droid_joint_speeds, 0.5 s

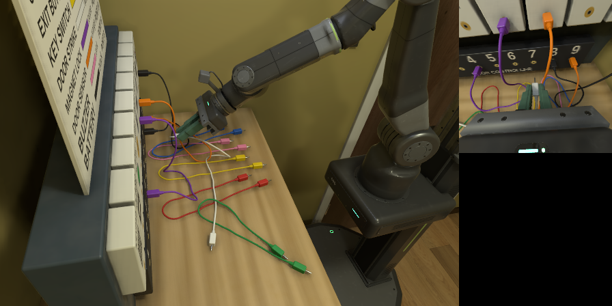R joints 13 30 91 41 11 -46, 642 -157 102, 77 -5 -64, -7 -100 -1, 13. Torso joints 475. Camera 746 486 643, -26 -69 -68, -96 29 7

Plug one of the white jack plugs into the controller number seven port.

[-0.03, 0.17, -0.16, -0.05, -0.02, 0.07, 1.00, 0.000]
